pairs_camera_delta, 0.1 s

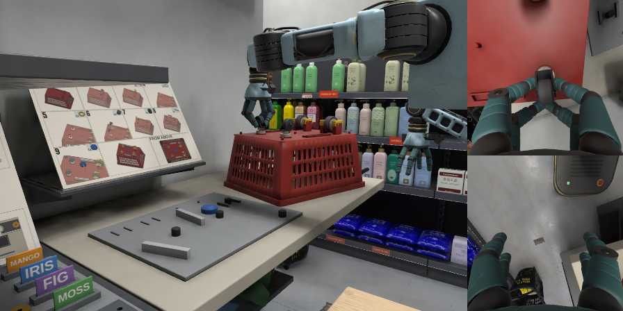R 650 48 1241, 0 99 16, -85 9 -51, 112, tips 19 -66 131, 19 66 131, -19 66 131, -19 -66 131. L 82 -108 1163, 1 99 17, -88 9 -47, 19, tips 18 18 130, 19 -18 130, -19 -5 125, -19 5 125. Base. Camera 303, 0 -99 -17

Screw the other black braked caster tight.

R: position x=+0 y=+0 z=+0 rotation rx=+0.0 ry=+0.0 rz=+0.1 | L: position x=+4 y=+0 z=+1 rotation rx=+0.0 ry=+12.3 rz=+2.1 grip=-15 thumb thumb_x=+0 thumb_y=-29 thumb_z=-15 index index_x=+0 index_y=+41 index_z=-27 middle middle_x=+0 middle_y=+26 middle_z=-18 ring ring_x=+0 ring_y=-26 ring_z=-18 | base forward=+0 left=+0 turn_left=+0.0
